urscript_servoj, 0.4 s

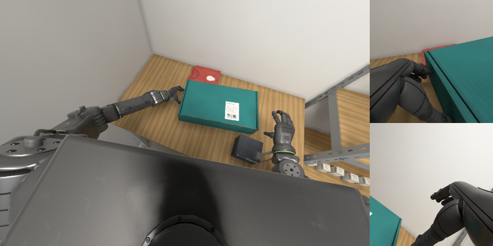R joints -49 48 3 134 113 34 -75, 382 -306 1017, 75 -3 -67, 66 -3 75, 81, tips 13 -11 103, 18 86 105, 3 90 105, -11 90 102, -24 88 86. L joints 35 37 -68 77 23 -12 73, 565 114 850, 14 -58 -80, -99 0 -17, 81, tips 13 6 104, 18 -89 104, 4 -90 105, -10 -90 102, -24 -88 86. Torso joints 844. Base. Camera 111 11 1491, 40 7 -91, 18 -98 0
servoj([-0.8492, 0.8375, 0.0463, 2.3466, 1.9641, 0.5871, -1.3111]) # right
rq_move(0) # right
set_thumb([0.013, -0.011, 0.103]) # right
set_index([0.018, 0.086, 0.105]) # right
set_middle([0.003, 0.090, 0.105]) # right
set_ring([-0.011, 0.090, 0.102]) # right
set_little([-0.024, 0.088, 0.086]) # right
servoj([0.6098, 0.6516, -1.1867, 1.3521, 0.4081, -0.2019, 1.2784]) # left
rq_move(0) # left
set_thumb([0.013, 0.006, 0.104]) # left
set_index([0.018, -0.089, 0.104]) # left
set_middle([0.004, -0.090, 0.105]) # left
set_ring([-0.010, -0.090, 0.102]) # left
set_little([-0.024, -0.088, 0.086]) # left
set_torso([0.844])
set_base([0.000, 0.000, 0.0000])

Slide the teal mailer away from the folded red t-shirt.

servoj([-0.8503, 0.8380, 0.0475, 2.3472, 1.9643, 0.5869, -1.3107]) # right
set_index([0.018, 0.089, 0.104]) # right
servoj([0.6060, 0.5911, -1.1751, 1.3437, 0.3411, -0.2386, 1.3090]) # left
set_thumb([0.015, 0.006, 0.104]) # left
set_index([0.019, -0.088, 0.105]) # left
